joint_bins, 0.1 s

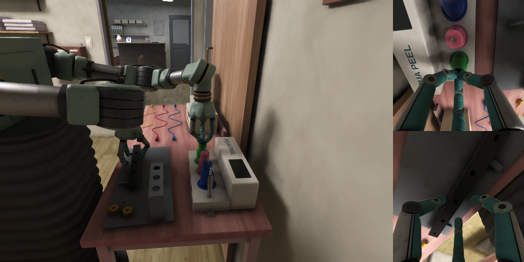R joints 84 -1 -102 107 -128 96 73, 344 87 55, 0 0 -100, -99 -12 0, 56, tips 0 -36 147, 31 18 146, -31 18 147. L joints 77 11 -65 64 112 -128 119, 611 71 132, 3 -1 -100, -91 -42 -3, 2, tips 0 9 146, 9 -5 146, -8 -4 146. Torso joints 362. Base. Camera 528 -599 475, 8 91 -42, 100 -8 2

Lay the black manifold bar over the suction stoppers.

126 128 127 128 126 127 129 81 128 132 128 124 126 128 132 126 128 129 129 127 129 129 127 129 0 128 130 129 131 126 130 125 127 130 128 128 128 128
